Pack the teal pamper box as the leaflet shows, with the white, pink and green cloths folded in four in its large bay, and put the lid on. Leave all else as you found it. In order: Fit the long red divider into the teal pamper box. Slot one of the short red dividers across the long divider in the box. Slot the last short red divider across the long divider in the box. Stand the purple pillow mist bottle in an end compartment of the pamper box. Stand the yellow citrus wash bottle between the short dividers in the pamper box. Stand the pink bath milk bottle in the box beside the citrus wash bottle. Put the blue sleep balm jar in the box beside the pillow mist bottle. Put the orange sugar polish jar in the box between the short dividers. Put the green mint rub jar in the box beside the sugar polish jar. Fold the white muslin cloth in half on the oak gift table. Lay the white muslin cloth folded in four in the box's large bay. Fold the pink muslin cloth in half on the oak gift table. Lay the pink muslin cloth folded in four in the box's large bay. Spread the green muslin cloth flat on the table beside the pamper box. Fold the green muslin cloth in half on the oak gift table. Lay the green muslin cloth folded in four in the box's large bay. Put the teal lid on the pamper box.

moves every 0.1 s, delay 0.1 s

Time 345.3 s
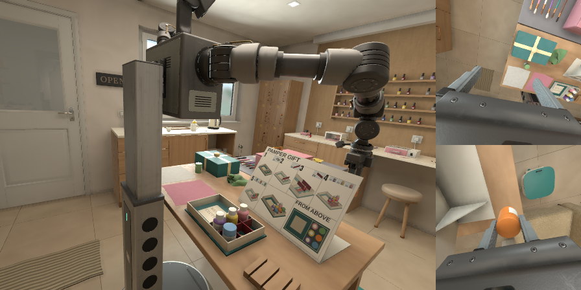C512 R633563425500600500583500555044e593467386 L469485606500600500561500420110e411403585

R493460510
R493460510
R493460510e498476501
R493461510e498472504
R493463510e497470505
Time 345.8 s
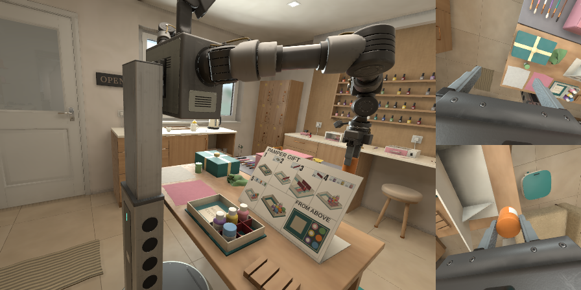C512 R629543430500600501583500555044e592457385 L470485606500600500561500420110e411403585

R494469508e497475505
R495476505e497482502
R497483504
R498489502
R499495501
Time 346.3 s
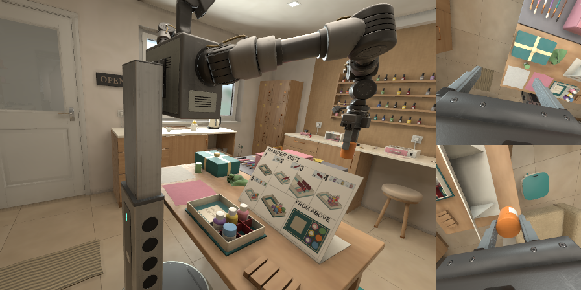C512 R627532433500600500583500555044e591448386 L469485606500600500561500420110e411403585

hold
hold
hold
B493500500
B482500500
B468500500
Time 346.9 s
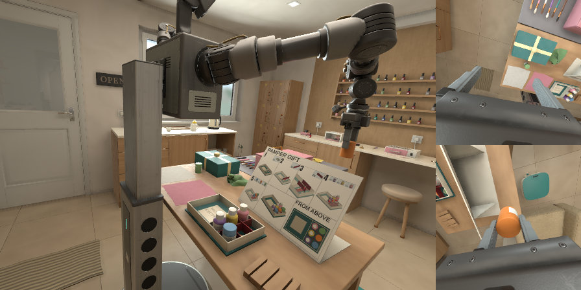C512 R626532432499600500583501555044e588448385 L468485605499600500561500420110e408403583

B457500500
B447500501
B440500501
B435500501
B435500500
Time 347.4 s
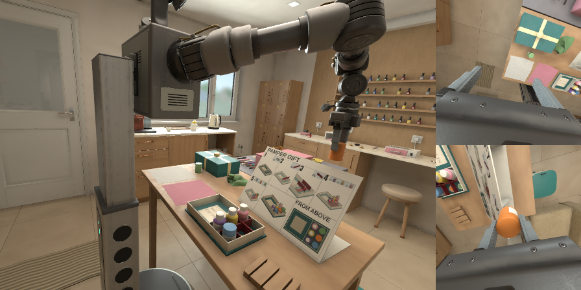C512 R602531414500600500583500555044e566448368 L444484587500600500561500421110e385403566

R501500501 B437500500
B443500500
B451500500
B460500500
B472500500
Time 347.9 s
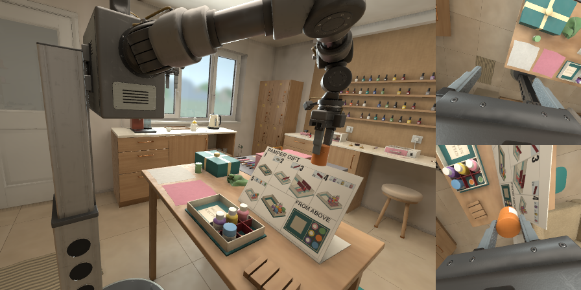C512 R579531396500600501583499555044e543448350 L421484569500600500561500421110e363403548

B485500501
hold
hold
hold
hold
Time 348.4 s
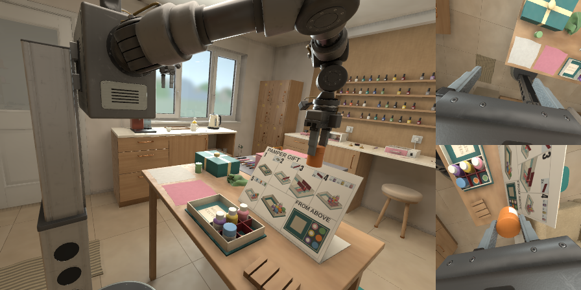C512 R577532395500600500583500556044e540448348 L419485568500600500561500421110e359403546

hold
hold
hold
hold
hold
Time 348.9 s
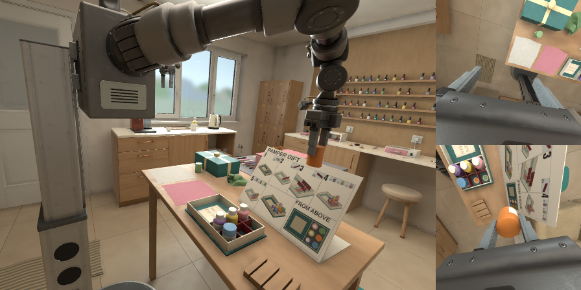C512 R576531395500600500583500556044e540448348 L418484567500600500561500421110e359403546

hold
hold
R497501499
R496505499500501500500
R495510499500503500500
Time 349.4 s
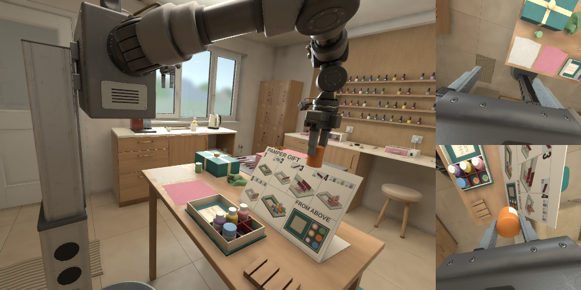C512 R576532395500600500583500555044e540449348 L418484567500600500561500421110e359403546

R493515499500504500500
R490521498500505500500
R487525497500506500500
R484528496500508500500
R483531497500508500500
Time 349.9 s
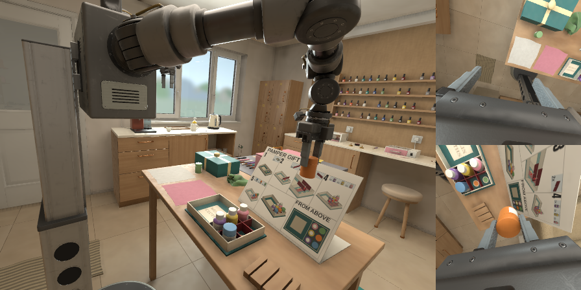C512 R571543394500600500588500547044e540455345 L418485567500600500561500421110e359403546

R483533497500509500500
R483533497500509500500
R482533497500509500500e500514495
R481532497500508500500e500514496
R480531497500509500500e500515497
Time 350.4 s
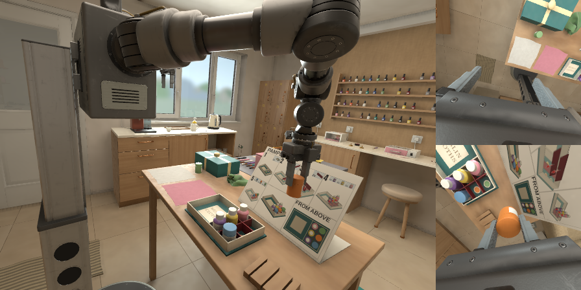C512 R562560392500600500594500533044e541462343 L418485567500600500561500421110e359403546

R478530499500511500500e501514499
R476529500500514500500
R475527501501515500500
R473527501501516500500
R472525502500516500500
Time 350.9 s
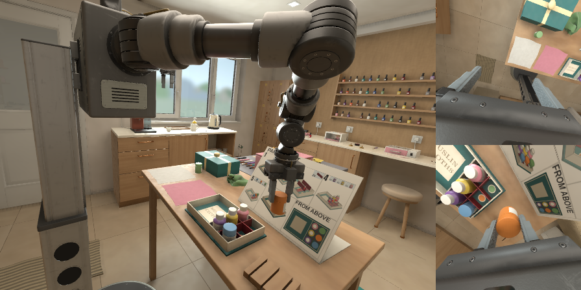C512 R550574392500600500599500510044e541470343 L418485568500600500561500421110e359402546

R472525502500516500500
R472524503500516500500
R471523504500515501500
R471521506500512501500
R472517508500507500500e504511514
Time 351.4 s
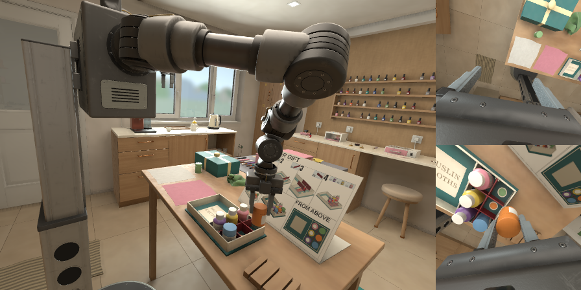C512 R536586394500600500599500485044e542479347 L418485567500600500561500421110e359402546

R474512510
R479509510
R485508508
R493508504
R498507501
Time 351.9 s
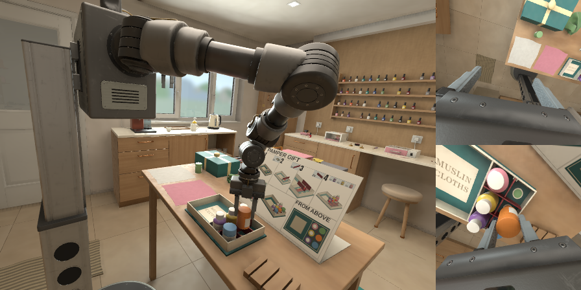C512 R527592399500600500598500482044e543483354 L418485568500600500561500421110e359403546

hold
R500501500
hold
hold
hold
R500503500
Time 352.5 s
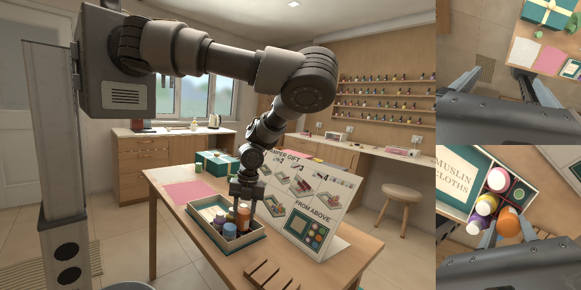C512 R527593399500600500598500482044e543484354 L418485568500600500561500421110e359403546

R500508500
R500512500
R500514500501501500500
R500515500e496514496
R499515500e496515497
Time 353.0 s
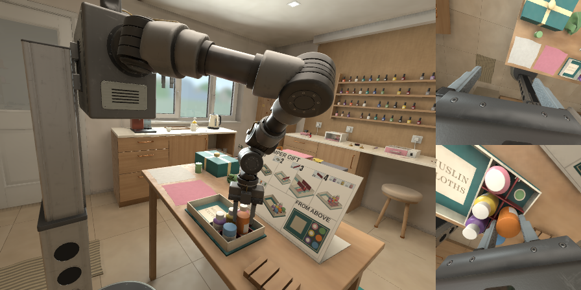C512 R527598399500600500598500482044e542488354 L418485568500600500561500421110e359403546

R500513500e497512500
R500510500
R500506500
hold
R500500500
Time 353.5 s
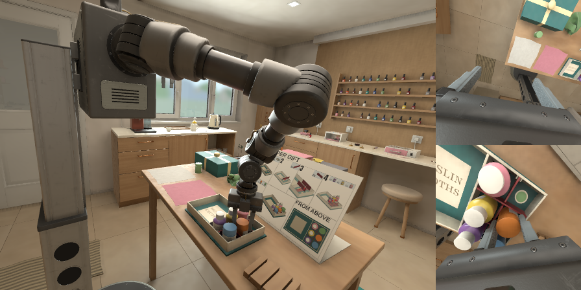C512 R527603399500600500598500482044e541492354 L418485567500600500561500421110e359403546

hold
hold
R500500500500500500510
R500501500500500500508
hold
hold
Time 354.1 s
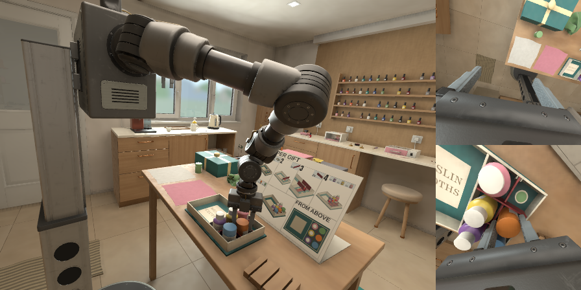C512 R527603399500600500598500482052e541492354 L418485567500600500561500421110e359403546

hold
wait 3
R500495500
R500489500
R500481500
R499474500
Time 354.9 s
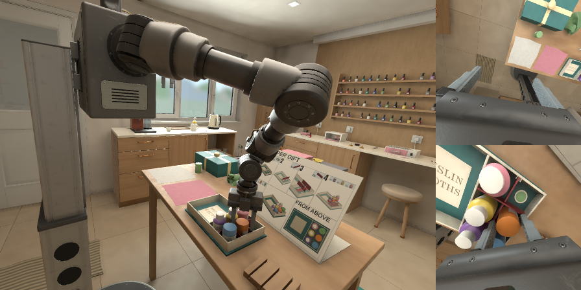C512 R527600399500600501598500482052e542490353 L418485568500600500561500421110e359403546

R499466503
R498461507
R496464516501499500500
R493471524503499500503e506483514
R490479534504499500500
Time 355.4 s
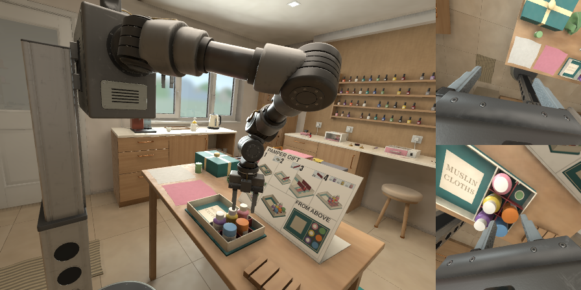C512 R526584403500600502598500482052e543481353 L418484567500600500561500421110e359403546

R488483541505499500500
R487486545505499499500
R487487546505499499500
R487487545505499499500
R487487545505499500503
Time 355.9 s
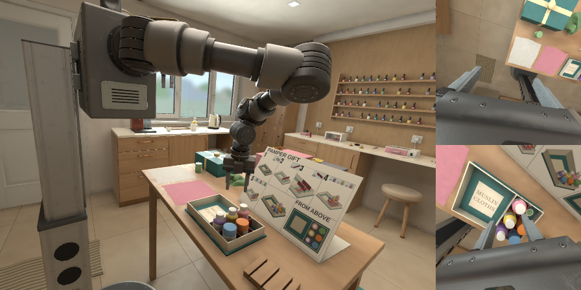C512 R521576423502599510599500484055e546479371 L418485568500600500561500421110e359403546

R487487545505499500500e501493538
R487487545505499500500
R488487545505500499500
R487486546506500499500
R487486546506499499500
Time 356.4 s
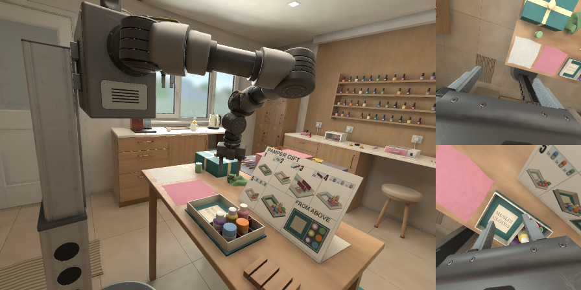C512 R515569446502598518599501485058e546476390 L418485567500600500561500421110e359403546

R487487545505499499504
R487487545505499499500e493492536
R487486545506499499500
R489488538505499499500
R490490532504499500500
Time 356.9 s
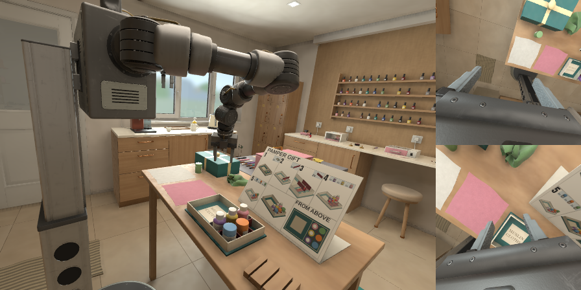C512 R509563468504596527599500487062e542474407 L418485568500600500561500421110e359403546

R494493522
R496495514502500500500
R498498506
hold
hold
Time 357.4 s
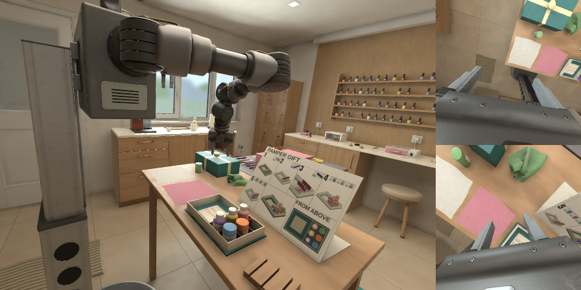C512 R506560477504595531599500487062e540473412 L418485567500600500561500421110e359403546

hold
B500500503
B500500509
B500500516
B500500523
R499500501 L498500501 B500500530
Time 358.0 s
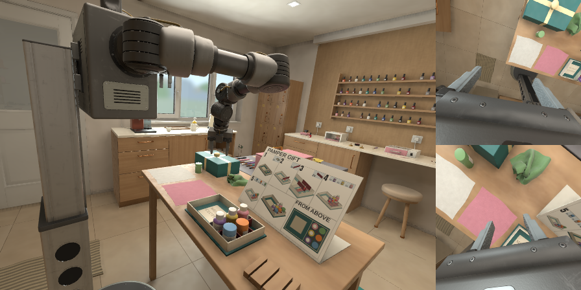C512 R504560481502595531600500491062e540473417 L412484568500600500564500423110e354403544

B500500536
L498500500 B500500541
R499499500 B500500547
B500500553
B500500558
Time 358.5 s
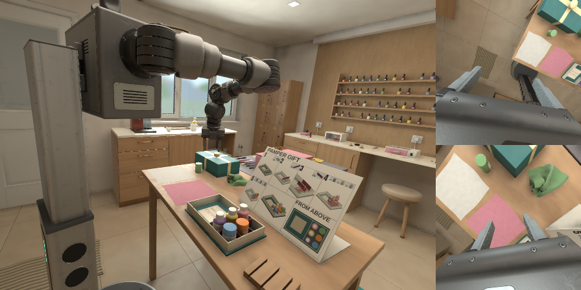C512 R492560497497595531600500507062e538473440 L388485568500600500576500434110e334403535

R499500500500499500500 B500500563
L499500500 B500500567
B500500571
B500500575
R499500500 L499500499 B500500577
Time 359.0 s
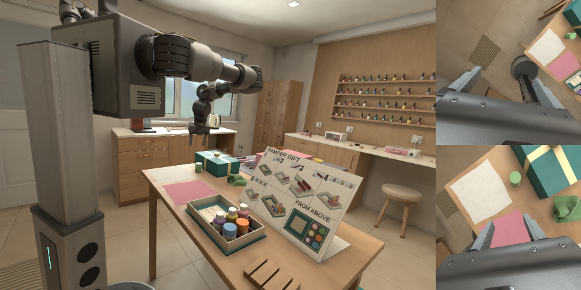C512 R469560518490595529595501533062e528473474 L350485561500600500590500455110e307403516

B500500581
B500500584
L499499499 B500500584
B500500586
B500500588
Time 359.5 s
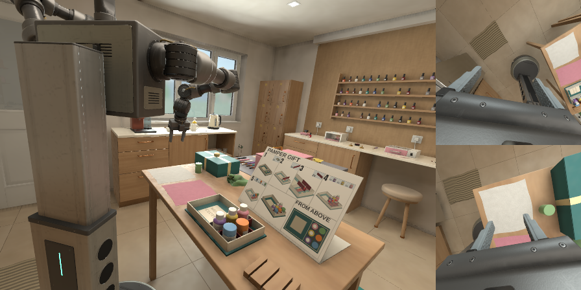C512 R435560535481595524580500560062e505473511 L308485539500600500599500485110e281403483

B500500588
L500500499 B500500587
B500500586
B500500584
B500500583
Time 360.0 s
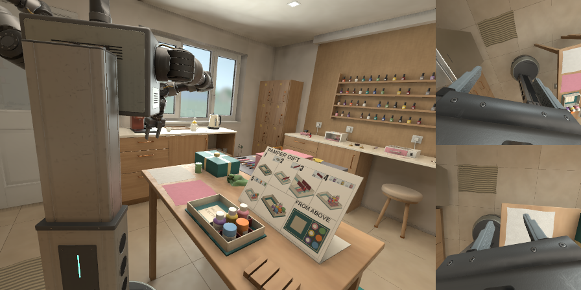C512 R396560540475595517557500582062e470473540 L275485505500600500599500517110e266403443

B500500582
B500500577
B500500574
B500500570
B500500566
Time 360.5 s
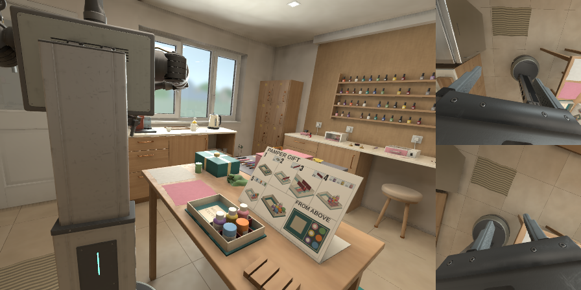C512 R361560535471595509532500595062e432473555 L255485466500600500590500544110e265403404

L501499501 B500500561
B500500556
B500500551
R501500501 B500500546
L501500501 B500500540
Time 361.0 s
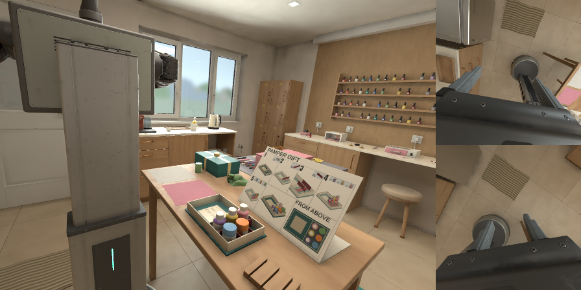C512 R338560525470595503512500599062e404473559 L248485436500600500579500561110e270403378

B500500534
B500500527
R501500501 B500500521
B500500514
R502499501500501500500 L501500502 B500500507
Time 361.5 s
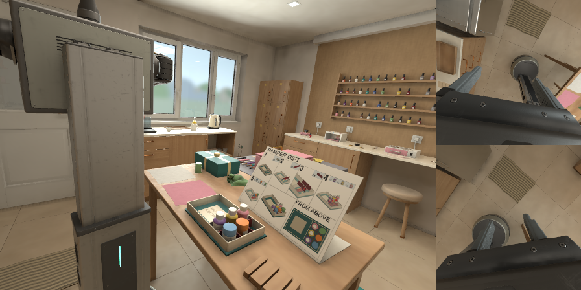C512 R329560519469595500503500600062e391473559 L247485422500600500573500568110e274403366

B504500502
B514500500
B529500500
L496501503 B543500500
B553500501
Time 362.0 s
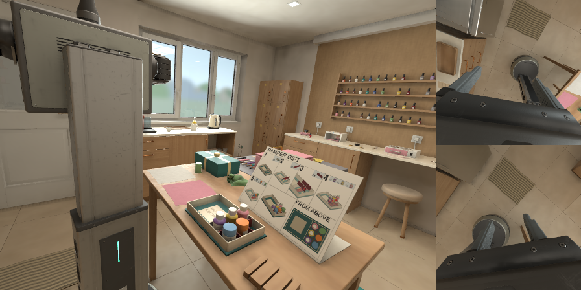C512 R322559525469595501503500600062e383473567 L242484428499600500573500569110e267403373

B558500501
R498502502 B556500501
B551500501
L504498497 B540500501
B527500500
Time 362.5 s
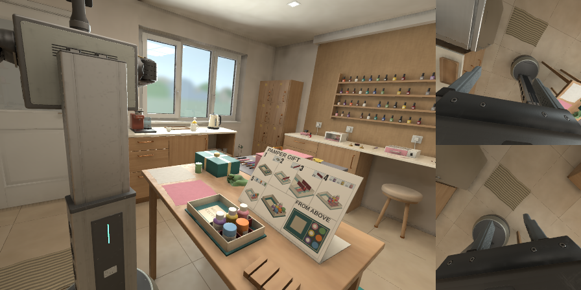C512 R301561547470595500503501600062e363473587 L220485450500600499573500569110e249403393

B511500500
B502500497
B499500491
B499500484
B500500477
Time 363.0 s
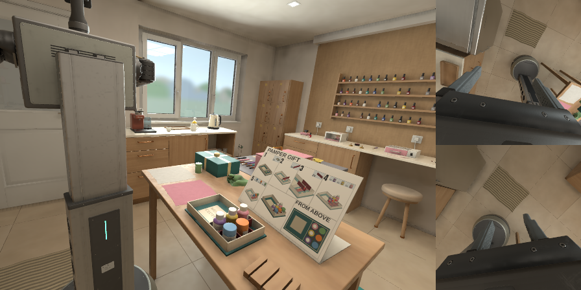C512 R303560549469595501505500600062e365473589 L220484454500600500574500567110e246403398

L499501505 B500500471
B500500465
R501500501 B500500459
B500500454
B500500447
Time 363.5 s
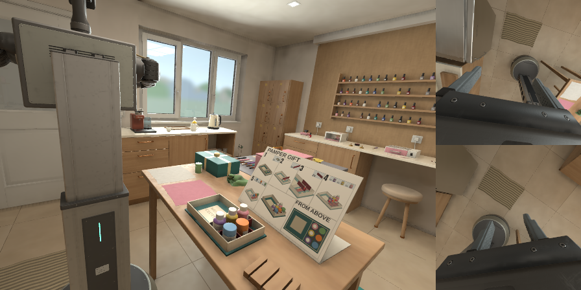C512 R317560558470595505518500598062e384473589 L221485475500600500583500556110e240403416

B500500443
L500500502 B500500439
B500500433
B500500429
B500500425
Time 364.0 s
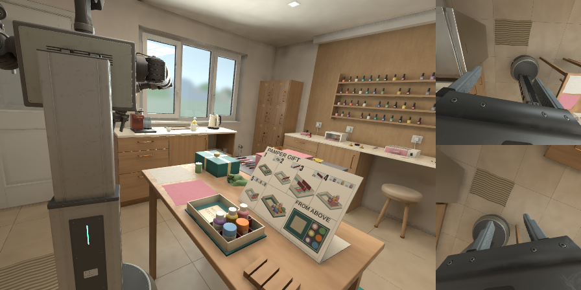C512 R344560568472595512541500591062e417473581 L232485510500600500593500536110e236403447

B500500423
R502500500 L502499500 B500500421
R501500500 B500500418
B500500415
B500500414
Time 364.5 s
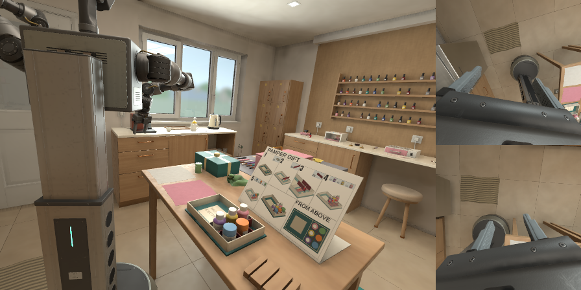C512 R381560570477595520566500575062e454473562 L257485548500600500600500507110e242403487

B500500412
B500500413
B500500413
B500500414
B500500416
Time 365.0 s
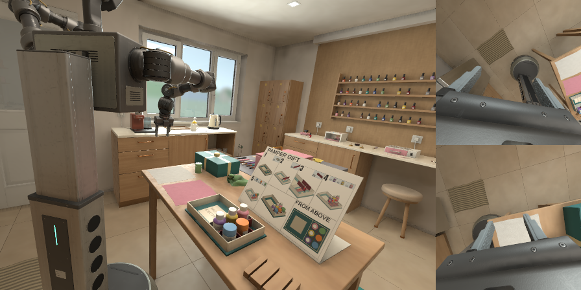C512 R419560560484595526586500550062e486473529 L295485578500600500597500475110e261403525

B500500416
B500500418
B500500421
B500500423
B500500427
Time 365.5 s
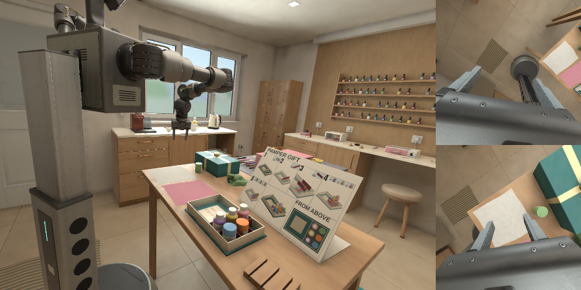C512 R450560541493595530597500523062e505473492 L336485595500600500585500447110e289403554

B500500431
B500500435
L499500500 B500500441
B500500446
R499500500 B500500452
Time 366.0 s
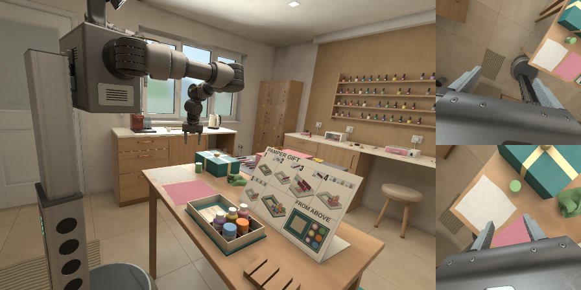C512 R470560520500595531600501500062e512473459 L372485599500600500570500429110e316403570

L498500500 B500500457
B500500463
B500500469
B500500475
R499499501 B500500481
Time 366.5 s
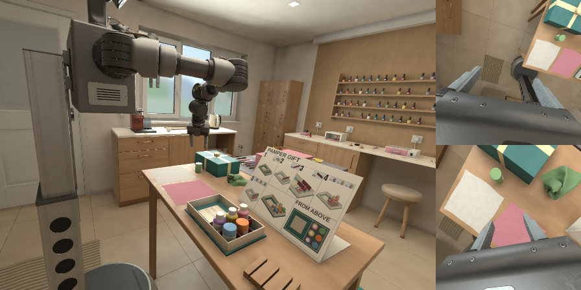C512 R478560506504595531599500486062e512473440 L391485597500600500561500420110e332403576

L499500500 B500500488
L498500500 B500500495
hold
hold
hold
